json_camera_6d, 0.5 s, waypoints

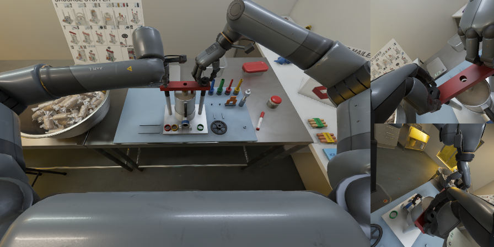R 84 -186 560, 1 53 85, -96 23 -13, 33, tips 17 19 123, 26 70 125, 6 68 125, -13 40 66. L -84 -185 560, 0 53 85, 7 85 -53, 32, tips 17 -19 124, 25 -67 125, 6 -68 125, -13 -40 66. Base. Head 0 58. Camera 653, 0 -52 -85
{"right": {"position": [0.084, -0.186, 0.560], "rotation": [0.262, 0.818, -0.512, -0.965, 0.226, -0.133], "gripper": 0.033, "thumb": [0.017, 0.019, 0.123], "index": [0.026, 0.070, 0.125], "middle": [0.006, 0.068, 0.125], "ring": [-0.013, 0.040, 0.066]}, "left": {"position": [-0.084, -0.185, 0.560], "rotation": [0.997, -0.065, 0.034, 0.073, 0.847, -0.526], "gripper": 0.032, "thumb": [0.017, -0.019, 0.124], "index": [0.025, -0.067, 0.125], "middle": [0.006, -0.068, 0.125], "ring": [-0.013, -0.040, 0.066]}, "base": [0.000, 0.000, 0.000], "head": [-0.008, 1.020]}

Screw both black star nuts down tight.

{"right": {"position": [0.084, -0.185, 0.560], "rotation": [-0.057, 0.846, -0.530, -0.998, -0.049, 0.030], "gripper": 0.013, "thumb": [0.018, 0.037, 0.120], "index": [0.024, 0.060, 0.123], "middle": [0.006, 0.060, 0.122], "ring": [-0.013, 0.040, 0.064]}, "left": {"position": [-0.084, -0.185, 0.560], "rotation": [0.970, 0.202, -0.136, -0.244, 0.825, -0.511], "gripper": 0.014, "thumb": [0.018, -0.036, 0.120], "index": [0.024, -0.059, 0.122], "middle": [0.006, -0.059, 0.122], "ring": [-0.013, -0.040, 0.063]}, "base": [0.000, 0.000, 0.000], "head": [-0.008, 1.020]}
